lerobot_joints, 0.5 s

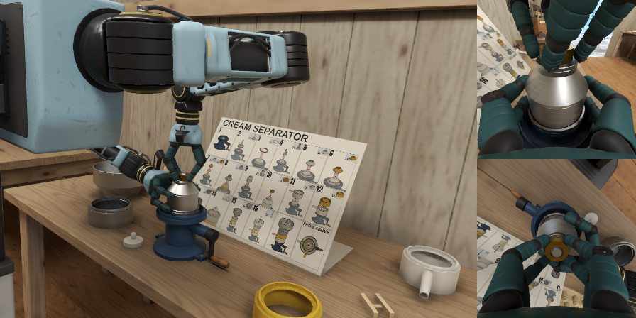R joints 95 18 -105 105 91 -76 -39, 388 -1 211, 0 0 -100, -58 81 0, 19, tips 18 -17 131, 19 18 131, -19 18 131, -19 -18 131. L joints 43 47 -86 93 -16 38 148, 388 1 145, -1 -98 -18, -100 1 0, 74, tips 19 45 131, 19 -45 131, -19 -51 131, -19 51 131. Torso joints 743. Base. Camera -249 -660 473, 77 59 -22, 62 -78 9
{"right_j1.pos": 94.9, "right_j2.pos": 17.8, "right_j3.pos": -105.0, "right_j4.pos": 104.9, "right_j5.pos": 91.2, "right_j6.pos": -75.9, "right_j7.pos": -39.1, "right_grip.pos": 17, "right_thumb_x.pos": 18.5, "right_thumb_y.pos": -17.4, "right_thumb_z.pos": 131.3, "right_index_x.pos": 18.6, "right_index_y.pos": 18.1, "right_index_z.pos": 131.4, "right_middle_x.pos": -18.6, "right_middle_y.pos": 18.0, "right_middle_z.pos": 131.0, "right_ring_x.pos": -18.6, "right_ring_y.pos": -18.0, "right_ring_z.pos": 131.0, "left_j1.pos": 43.1, "left_j2.pos": 46.7, "left_j3.pos": -86.3, "left_j4.pos": 92.7, "left_j5.pos": -16.4, "left_j6.pos": 38.2, "left_j7.pos": 147.9, "left_grip.pos": 66, "left_thumb_x.pos": 18.9, "left_thumb_y.pos": 45.2, "left_thumb_z.pos": 131.1, "left_index_x.pos": 18.6, "left_index_y.pos": -45.1, "left_index_z.pos": 131.3, "left_middle_x.pos": -18.6, "left_middle_y.pos": -51.2, "left_middle_z.pos": 130.9, "left_ring_x.pos": -18.6, "left_ring_y.pos": 50.8, "left_ring_z.pos": 131.0, "t1.pos": 742.8, "forward.pos": 0.0, "left.pos": 0.0, "turn_left.pos": 0.0}

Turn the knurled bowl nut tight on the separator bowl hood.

{"right_j1.pos": 95.0, "right_j2.pos": 17.8, "right_j3.pos": -105.0, "right_j4.pos": 104.9, "right_j5.pos": 91.2, "right_j6.pos": -75.9, "right_j7.pos": -39.0, "right_grip.pos": 1, "right_thumb_x.pos": 18.6, "right_thumb_y.pos": 4.3, "right_thumb_z.pos": 122.2, "right_index_x.pos": 18.6, "right_index_y.pos": -12.9, "right_index_z.pos": 115.9, "right_middle_x.pos": -18.6, "right_middle_y.pos": -12.2, "right_middle_z.pos": 116.5, "right_ring_x.pos": -18.6, "right_ring_y.pos": 11.5, "right_ring_z.pos": 116.6, "left_j1.pos": 43.1, "left_j2.pos": 46.8, "left_j3.pos": -86.3, "left_j4.pos": 92.8, "left_j5.pos": -16.3, "left_j6.pos": 38.2, "left_j7.pos": 148.1, "left_grip.pos": 53, "left_thumb_x.pos": 18.9, "left_thumb_y.pos": 34.8, "left_thumb_z.pos": 131.1, "left_index_x.pos": 18.6, "left_index_y.pos": -27.4, "left_index_z.pos": 130.9, "left_middle_x.pos": -18.6, "left_middle_y.pos": -31.7, "left_middle_z.pos": 131.4, "left_ring_x.pos": -18.6, "left_ring_y.pos": 32.0, "left_ring_z.pos": 131.4, "t1.pos": 742.9, "forward.pos": 0.0, "left.pos": -0.1, "turn_left.pos": 0.0}
